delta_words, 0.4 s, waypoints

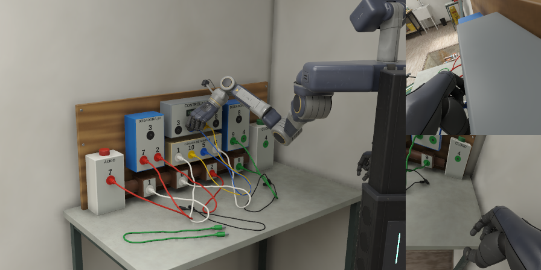R 641 652 1837, -33 94 8, -24 -16 96, 13, tips 14 27 125, 15 67 126, 6 44 75, -10 40 66, -21 39 60. L -33 506 1941, -26 93 26, 70 0 71, 0, tips 17 -36 105, 19 -57 107, 6 -46 62, -10 -43 56, -22 -42 51. Base. Camera 769, 0 26 97, 100 -1 0

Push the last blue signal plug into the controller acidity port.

R right 0 tipaway 0 open 1t500500500i500500500m500500500r500499500l500500500 L left 4 up 1 away 10 ccw 1 open 1t506473480i506525479m500500499r500500500l500500500 B500500500
